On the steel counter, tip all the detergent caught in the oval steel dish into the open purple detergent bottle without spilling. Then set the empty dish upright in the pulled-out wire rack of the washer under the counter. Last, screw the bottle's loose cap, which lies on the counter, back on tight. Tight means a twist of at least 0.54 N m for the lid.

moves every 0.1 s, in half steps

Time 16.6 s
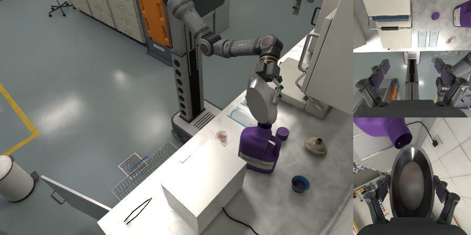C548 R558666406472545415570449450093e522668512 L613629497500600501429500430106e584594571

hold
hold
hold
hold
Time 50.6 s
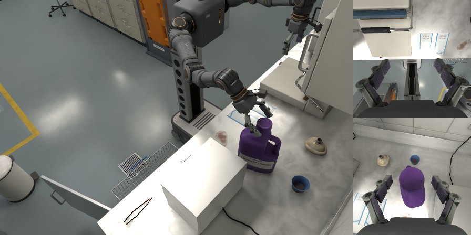C548 R563690401557572461443501418095e501690489 L612675497500600501429500430106e583640571

R494510508500496500506
R488518512500490500500
R480524514498486500509
R476534514496482494500
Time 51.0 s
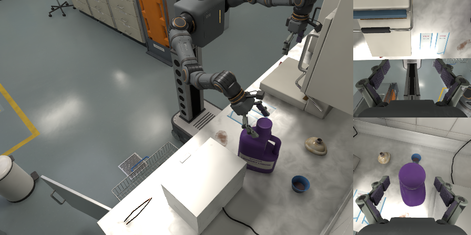C548 R561694403559572464447500415105e499692489 L613675497500600501429500430106e583640571

R476546514494482490500
R480554512490486482500
R488560510486490474500
R494564508486494472500
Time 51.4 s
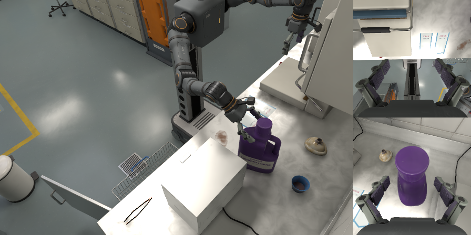C548 R558701404567565465453500412105e489701490 L612675497500600501429500430106e583640571

R500564506486496474500
R504562502490498480500
R510560500494500486500
R512554498
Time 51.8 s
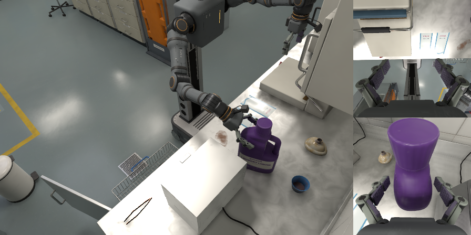C548 R559711404575555462455500411105e482708494 L612675497500600501429500430106e583640571

R512548498
R510538500
R508526502
R504514502
